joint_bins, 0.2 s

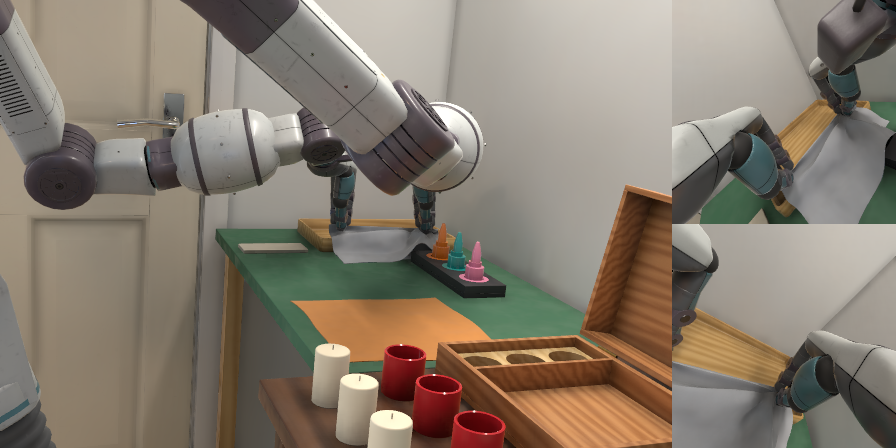R joints 60 18 -51 58 60 -37 -24, 909 -30 862, 24 11 -96, 70 67 25, 0, tips 20 45 155, 30 62 155, 6 62 154. L joints 38 11 -42 91 -22 -87 74, 753 60 867, 25 9 -96, -79 -56 -26, 0, tips 21 -40 152, 29 -57 153, 6 -56 152. Torso joints 557. Base. Camera -432 -942 1198, 74 64 -22, 66 -74 8

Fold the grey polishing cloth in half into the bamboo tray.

135 113 127 106 130 132 120 0 128 128 128 128 128 128 128 128 128 130 133 133 122 134 137 125 0 128 128 128 128 128 128 128 128 128 128 128 128 128
